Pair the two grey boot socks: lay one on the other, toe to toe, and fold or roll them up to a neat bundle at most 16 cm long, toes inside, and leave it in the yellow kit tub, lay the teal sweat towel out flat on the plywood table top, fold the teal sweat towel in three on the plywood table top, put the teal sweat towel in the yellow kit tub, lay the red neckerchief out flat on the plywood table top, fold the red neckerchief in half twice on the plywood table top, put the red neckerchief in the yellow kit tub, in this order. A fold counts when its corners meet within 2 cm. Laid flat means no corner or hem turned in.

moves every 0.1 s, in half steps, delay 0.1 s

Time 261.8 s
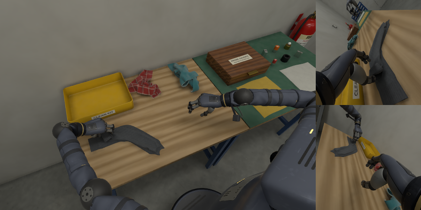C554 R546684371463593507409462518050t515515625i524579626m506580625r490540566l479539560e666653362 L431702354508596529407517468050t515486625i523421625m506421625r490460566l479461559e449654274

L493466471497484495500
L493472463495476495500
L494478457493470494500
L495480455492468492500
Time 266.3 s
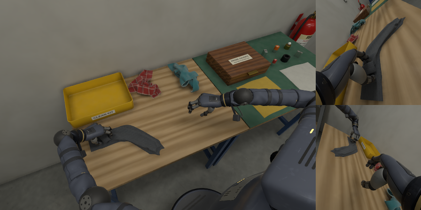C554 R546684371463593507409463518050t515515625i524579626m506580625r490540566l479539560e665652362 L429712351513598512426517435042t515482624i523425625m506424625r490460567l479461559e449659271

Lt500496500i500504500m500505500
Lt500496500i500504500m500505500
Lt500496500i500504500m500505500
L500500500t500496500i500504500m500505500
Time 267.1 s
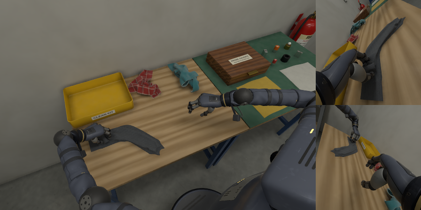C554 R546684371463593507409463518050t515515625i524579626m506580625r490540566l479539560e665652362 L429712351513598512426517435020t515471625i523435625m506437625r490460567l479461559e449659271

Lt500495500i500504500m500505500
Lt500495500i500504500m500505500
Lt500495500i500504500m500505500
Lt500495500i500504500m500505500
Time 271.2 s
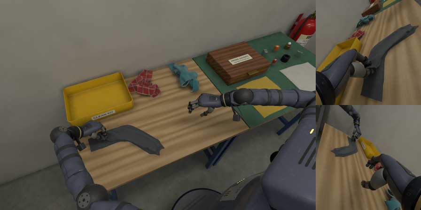C554 R546684371463593507409463518050t515515625i524579626m506580625r490540566l479539560e665652362 L427705352522598502445514418000t516463626i524448626m509449628r490457556l478458551e448654272

L487482503486470484500
L485484500486470484500
L485486500486470484500
L485488500488470482500
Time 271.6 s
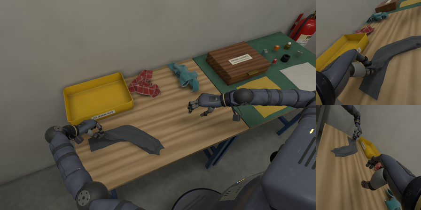C554 R546684371463593507409463518050t515515625i524579626m506580625r490540566l479539560e665652362 L425702352534594498466510407000t516463626i524448626m509449628r490457556l478458551e448653273

L484492498490468483500
L481498493492468482500
L482504491495468480500
L480508491497468481500
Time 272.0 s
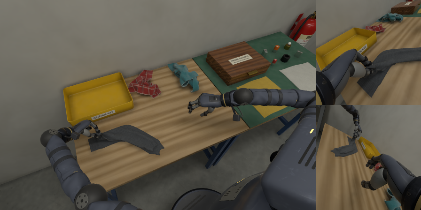C554 R546684371463593507409463518050t515515625i524579626m506580625r490540566l479539560e665652362 L422701351547588502490507401000t515463626i524448626m509449628r490457556l478458551e447654270

L480510489497470481500
L480510489497470479500
L482512489497468479500
L481516487499468481500e489514456
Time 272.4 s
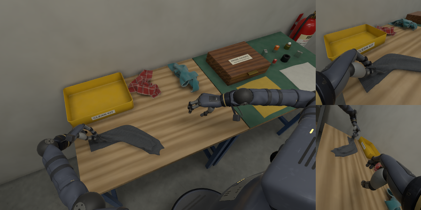C554 R546684371463593507409463518050t515515625i524579626m506580625r490540566l479539560e665652362 L418703350559580512514504401000t515463626i524448626m509448628r490457556l478458551e446657264

L481520485502468482500
L481524485504468483500
L483528487504470484500
L486522490503476488500
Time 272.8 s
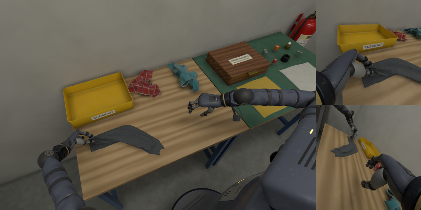C554 R546684371463593507409463517050t515515625i524579626m506580625r490540566l479539560e665653362 L414707347564572528537503407000t515463626i524448626m509448628r490457556l478458551e444662254

L491516494501484494500
hold
L500502498500498498500
hold
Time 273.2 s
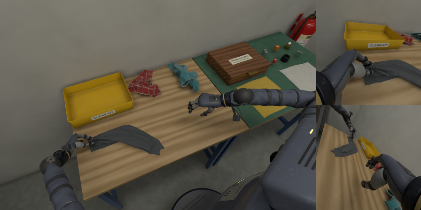C554 R546684371463593507409463518050t515515625i524579626m506580625r490540566l479539560e665653362 L413709347564570533544503410000t515463626i524448626m509448628r490457556l478458551e444663251

hold
R491498496500496498500t500496500i500504500m500504500
R478496490501490496500t500492500i500508500m500508500 L500500500
R461494484503480495500
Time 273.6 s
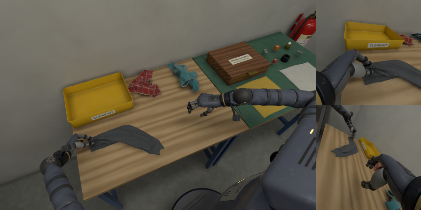C554 R544683370464593506408464514057t515511625i524583626m506583625r490540566l479539560e663654364 L413709346564569533544502410000t515463626i524448626m509448628r490457556l478458551e444664251

R445490480504472493500
R436488475504466491500
R433490473505464489500
R431496472504464491500
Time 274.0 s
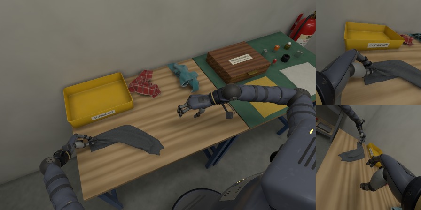C554 R531682365470595502405470491065t515507625i524587626m506587625r490540566l479539560e646658372 L413709347564569533544502410000t515463626i524448626m509448628r490457556l478458551e444663251

R431500472504466491500
R433508473504466491500e405502525
R433512473504466491500
R435514473504466491500
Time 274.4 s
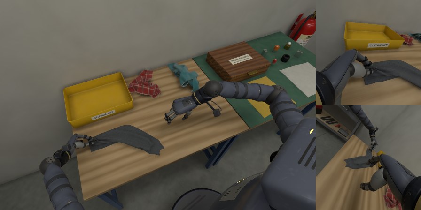C554 R517683359477597498409477466065t515507625i524587626m506587625r490540566l479539560e626660378 L413709346564569533544502410000t515463626i524448626m509448628r490457556l478458551e444663251

R433514473504464491500
R433516473504464491500
R435520473506466491500
R439526474506466491500
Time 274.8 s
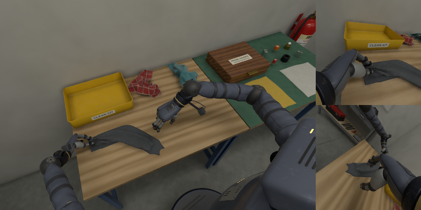C554 R503687353485599496420485442065t515507625i524587626m506587625r490540566l479539560e604661378 L413709346564569533544502410000t515463626i524448626m509448628r490457556l478458551e444663251

R440530476505466489500
R442536477505466489500
R442540475504466491500
R446540476504466493500
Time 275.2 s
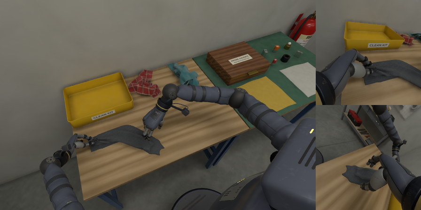C554 R490695348494600496436493423065t515507625i524587626m506587625r490540566l479539560e584661372 L413709346564569533544502410000t515463626i524448626m509448628r490457556l478458551e444663251

R452536479506470493500
R462528486506478493500
R475518492503484497500
R489508495500492498500
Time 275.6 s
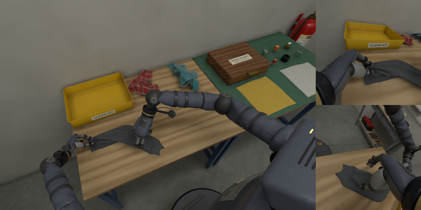C554 R482701344499600498451498413065t515507625i524587626m506587625r490540566l479539560e569660365 L413709346564569533544502410000t515463626i524448626m509448628r490457556l478458551e444663251

hold
hold
hold
R500506500
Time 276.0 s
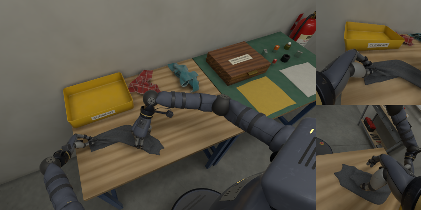C554 R482701344499600498452498412065t515507625i524587626m506587625r490540566l479539560e569660364 L413709346564569533544502410000t515463626i524448626m509448628r490457556l478458551e444663251

R500516500
R500528500
R500536500e503512497
R500540500e503512497
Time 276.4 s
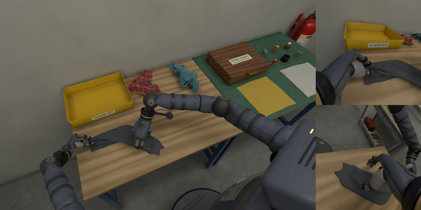C554 R482707344499600498452498412065t515507625i524587626m506587625r490540566l479539560e569662364 L413709346564569533544502410000t515463626i524448626m509448628r490457556l478458551e444663251

R502538500
R500532500
R500522500
hold
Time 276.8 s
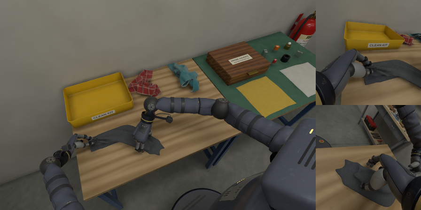C554 R482713344499600498452498412065t515507625i524587626m506587625r490540566l479539560e569665362 L413709346564569533544502410000t515463626i524448626m509448628r490457556l478458551e444663251

hold
R500500500t500504500i500497500m500496500
Rt500505500i500496500m500495500
Ri500496500m500495500
Rt500504500i500496500m500495500
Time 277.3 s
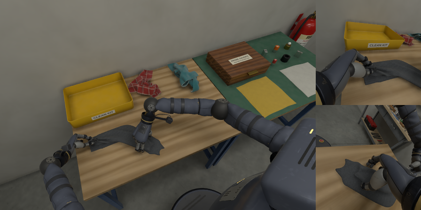C554 R482714344499600498452498412058t515510625i524584626m506583625r490540566l479539560e569665362 L413709346564569533544502410000t515463626i524448626m509448628r490457556l478458551e444663251

Rt500504500i500495500m500495500
Ri500495500m500495500
Rt500504500i500495500m500495500
Rt500504500i500495500m500495500
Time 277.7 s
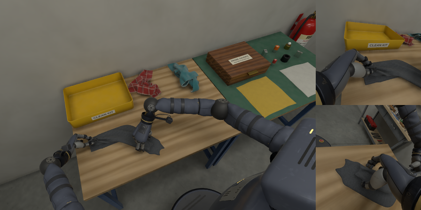C554 R482714344499600498452498412048t515514625i524578626m506577625r490540566l479539560e569665362 L413709346564569533544502410000t515463626i524448626m509448628r490457556l478458551e444663251

Rt500504500i500495500m500495500
Rt500504500i500494500m500495500
Rt500504500i500494500m500495500
Rt500505500i500494500m500495500
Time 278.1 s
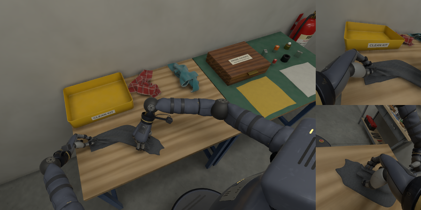C554 R482714344499600498452498412037t515519625i524571626m506571625r490540566l479539560e569665362 L413709346564569533544502410000t515463626i524448626m509448628r490457556l478458551e444663251

Rt500505500i500494500m500495500
Rt500505500i500494500m500495500
Rt500506500i500494500m500495500
Rt500506500i500494500m500495500
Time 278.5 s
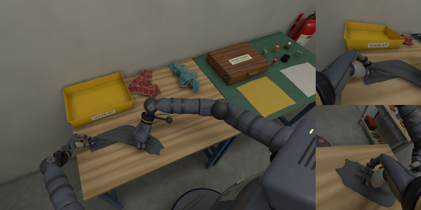C554 R482714344499600498452498412024t515525625i524564626m506565625r490540566l479539560e569665362 L413709346564569533544502410000t515463626i524448626m509448628r490457556l478458551e444663251

Rt500506500i500494500m500495500
Rt500505500i500494500m500495500
Rt500506500i500493500m500494500
Rt500506500i500493500m500494500
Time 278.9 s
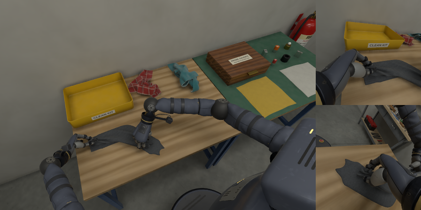C554 R482714344499600498452498412010t515532625i524556626m506558626r490540566l479539560e569665362 L413709346564569533544502410000t515463626i524448626m509448628r490457556l478458551e444663251

Rt500506500i500493499m500494500
Rt500506499i500493498m500494499
Rt500508499m500494499
Rt500507499m500493499
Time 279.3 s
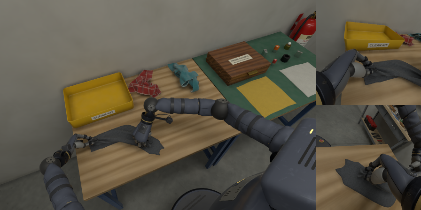C554 R482714344499600498452498412001t515535625i525549625m506552626r490540566l479539560e569665362 L413709346564569533544502410000t515463626i524448626m509448628r490457556l478458551e444663251

Rt500510497i498496499m500496498r500500499
Rt501517495i497493497m499492496r500500497l500500498
Rt501521493i496491497m499491495l500500497
Ri497492497r500500497
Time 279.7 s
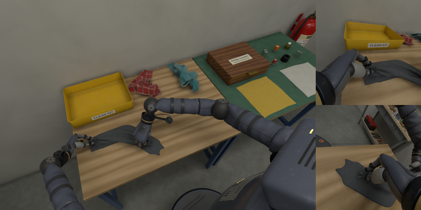C554 R482714344499600498452498412000t515536626i524547625m507551626r490540565l479539558e569665362 L413709346564569533544502410000t515463626i524448626m509448628r490457556l478458551e444663251

Rr500500497l501500497
Rt502520493m498491495r500500497
Rr500500497l501501498
Rr500500497l500500498
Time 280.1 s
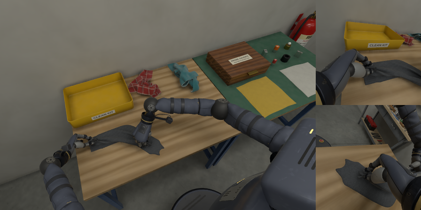C554 R482714344499600498452498412000t515537626i525548625m507551626r490540561l479539555e569665362 L413709346564569533544502410000t515463626i524448626m509448628r490457556l478458551e444663251

Rl500500498
R502502500r500501497l500500498
Rl500501498
hold
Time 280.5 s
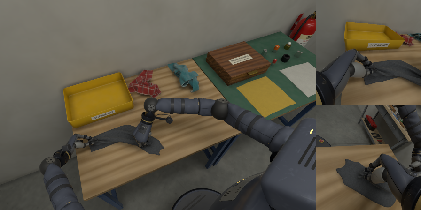C554 R482714344499600498452498412000t515537626i525548625m507551626r491541557l479540552e569665362 L413709346564569533544502410000t515463626i524448626m509448628r490457556l478458551e444663251

Rr499501499l500501499
Rl500501499
Rr499502499
Rl500501500
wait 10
R508486502 L501488504503498497500
R516468504 L500474508504496491500
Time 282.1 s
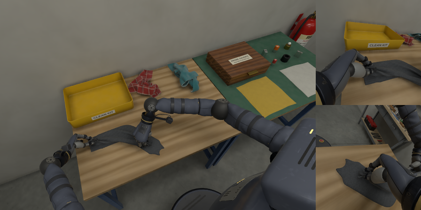C554 R482713344499600498452498412000t515537626i525548625m507551626r490543556l478542551e569665363 L413709347565568534544503410000t515463626i524448626m509448628r490457556l478458551e444663251

R527444507 L500454515508492484500
R538426512500502500500 L503440521512488478500
R543420519500506502500 L503434528515486473500
R541424525498508501500e543468534 L504438532516484471500
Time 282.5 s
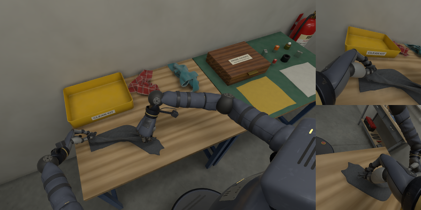C554 R489699347498600499450498413000t515537626i524548625m507551626r490543556l478542551e577660369 L413697351571555544551503414000t515463626i524448626m509448628r490457556l478458551e444663251

R535436532498508500500 L505450538518484470500
R529450538498508500500 L505464545518484471500
R520474542498506500500 L505486545517486473500
R511498540 L507508539516486477500
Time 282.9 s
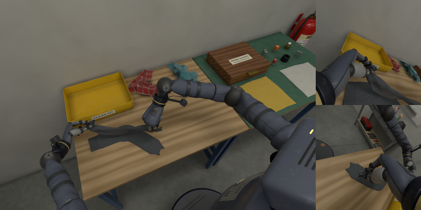C554 R496688355498600498445497416000t515537626i524548625m507551626r490543556l478542551e584655374 L415688361575533558561501421000t515463626i524448626m509448628r490457556l478458551e445666255

R504530517 L507532520510490486500
R500552494 L505546497506494493500e519542505
R497562470 L504548474
R497562456 L508546461
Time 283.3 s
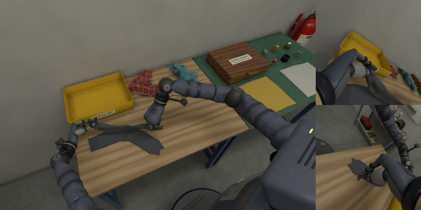C554 R496697355498600497445497416000t515537626i524548625m507551626r490543556l478542551e584660373 L416696362574525563565501424000t515463626i524448626m509448628r490457556l478458551e449674255

R497558448 L508536452
R495552447 L510530453
R496546451e501522490 L508524459e506522460
R496540460 L508522467e508520469
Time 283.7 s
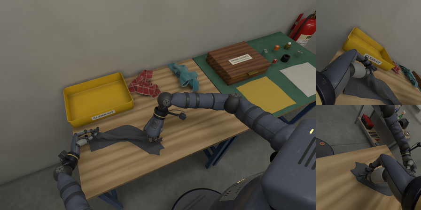C554 R495709344499600498445497416000t515537626i524548625m507551626r490543556l478542551e584667370 L418703352573525563565501424000t515463626i524448626m509448628r490457556l478458551e450679245

R498528475 L508516477
R500520485 L505510487
hold
hold
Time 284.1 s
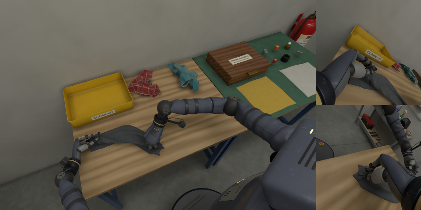C554 R495713340498600497445497416000t515537626i524548625m507551626r490543556l478542551e584669369 L419705349574525563565501424000t515463626i524448626m509448628r490457556l478458551e451681242

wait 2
L498500500t502482494i498505498m497509495r500501501l500500501
L494500499t501497498i500493500m498496498r500502503l501501503
L493500496t500514499i501480501m498481499r500501505l501502507
L493500496t501519499i500481500m499481499r500501505l500502504
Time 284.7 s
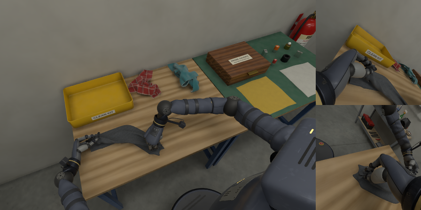C554 R495713340498600497445497416000t515537626i524548625m507551626r490543556l478542551e584669369 L418705349574525563565501424002t515462625i524444626m508445627r490458558l478459553e451680243

L495500497t500520499i499486499m498484498
L495500497t500510499i499492499m499491498r500500502l500500502
L495500497r500500502
L492500498r500500502
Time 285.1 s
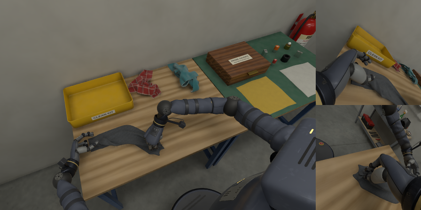C554 R495713340498600497445497416000t515537626i524548625m507551626r490543556l478542551e584669369 L417705348574525563565501424042t515482624i524425625m506425625r490459563l478461557e451680243

L492500498r500500502l501500502
L495500497
L495500497r500501501
L493500496r500501501
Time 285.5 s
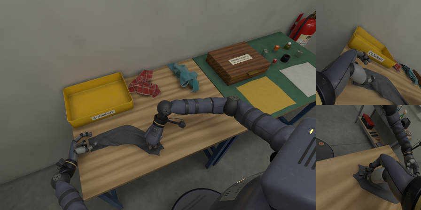C554 R495713340498600497445497416000t515537626i524548625m507551626r490543556l478542551e584669369 L415706347574525563565501424044t515483624i524424625m506424625r490459565l479461559e451680244

L492498498
L494498499
L495500497
L495500497
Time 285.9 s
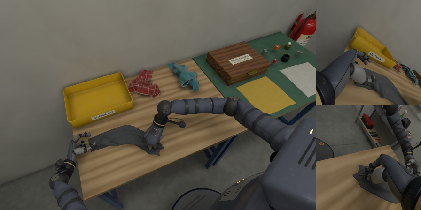C554 R495713340498600497445497416000t515537626i524548625m507551626r490543556l478542551e584669369 L414705347574525563565501424044t515483624i524424625m506424625r490460566l479461559e450679245

hold
L496500499
L491498496
L484494492
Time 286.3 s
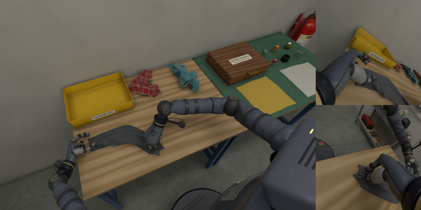C554 R495713340498600497445497416000t515537626i524548625m507551626r490543556l478542551e584669369 L413706346574525563565501424044t515483624i524424625m506424625r490460566l479461560e450679246

L470490486
L461486482
L464480480497502505500
L474476481491504512500
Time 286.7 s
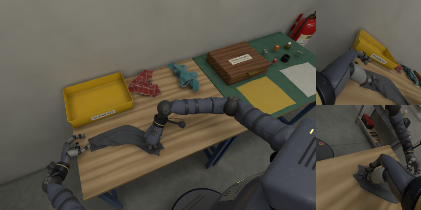C554 R495713340498600497445497416000t515537626i524548625m507551626r490543556l478542551e584669369 L406703343574525563565501424044t515483624i524424625m506424625r490460566l479461560e448674250

L486470482485504519500
L496464483483506525500
L504462484480506528500
L505462487480506528500
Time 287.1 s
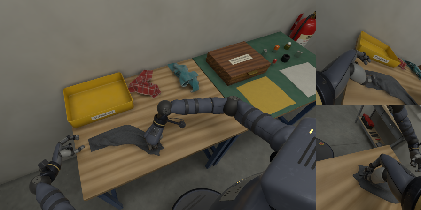C554 R495713340498600497445497416000t515537626i524548625m507551626r490543556l478542551e584669369 L403697339571542556562502421044t515483624i524424625m506424625r490460566l479461560e445669242

L507462487480508528500e483456461
L508464485480508528500t500498500i500502500m500502500
L514468485482506530500t500496500m500501500
L524476487484506531500t500498500i500501500m500502500
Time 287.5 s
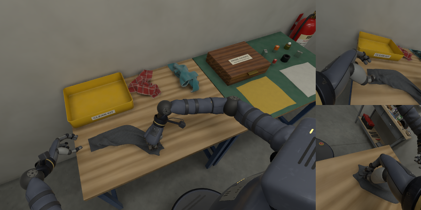C554 R495713340498600497445497416000t515537626i524548625m507551626r490543556l478542551e584669369 L405690336562564545557503418042t515482624i524425625m506425625r490460566l479461560e441660234

L536486489486508531500t500496500i500502500
L546494489488508532500t500501500i500499500
L552500489490508532500i500499500
L556502490492508533500i500499500
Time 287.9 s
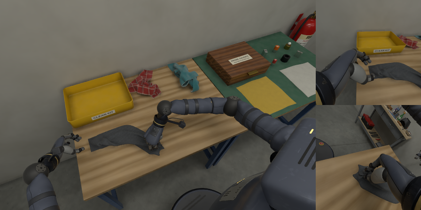C554 R495713340498600497445497416000t515537626i524548625m507551626r490543556l478542551e584669369 L412689333546581535552507415039t515480624i524426625m506426625r490460566l479461560e441655225

L556502490492508533500
L558504490492508533500
L558504490492508533500
L558504490492508531500
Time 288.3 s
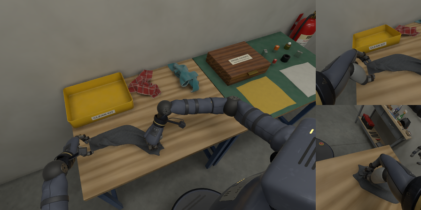C554 R495713340498600497445497416000t515537626i524548625m507551626r490543556l478542551e584669369 L424690330526593527544514411040t515481624i524425625m506426625r490460566l479461560e442651218

L554504489492508531500
L550504490493508529500
L539504493493506521500
L526504496495504513500
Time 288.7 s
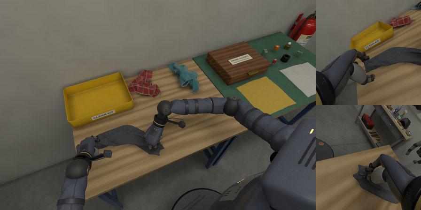C554 R495713340498600497445497416000t515537626i524548625m507551626r490543556l478542551e584669369 L434691328507598521535517408040t515481624i524425625m506426625r490460566l479461560e442650215

L513502499498502508500
hold
hold
L499500504500504500500t500496500i500504500m500503500
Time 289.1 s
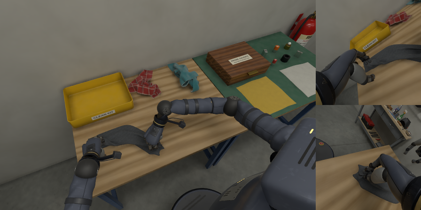C554 R495713340498600497445497416000t515537626i524548625m507551626r490543556l478542551e584669369 L436691328502598519534518407040t515481624i524425625m506426625r490460566l479461560e442650215

L496500509500510502500t500495500i500505500m500504500
L493500519498520501500i500505500m500504500
L492500525496526501500t500496500i500504500m500504500
L491502527497530503500t500499500i500501500m500500501
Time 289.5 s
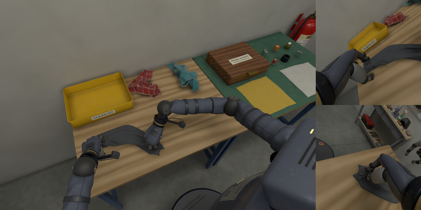C554 R495713340498600498445497416000t515537626i524548625m507551626r490543556l478542551e584669369 L435691330503598518524517404031t515476624i524431625m506430625r490460566l479461560e441651219

L491504529497532505500t500494499i500503499m500502499r500500499l500500499e494506540
L491508529497534503500t500499500i500501500m500501500r500500501l500501500e495508544
L491508529497534503500t500495499i500503499m500503499r500500499l500500499e497512545
L491510529497534503500t500500501i500499500m500500501r500500501l500500501e498512547
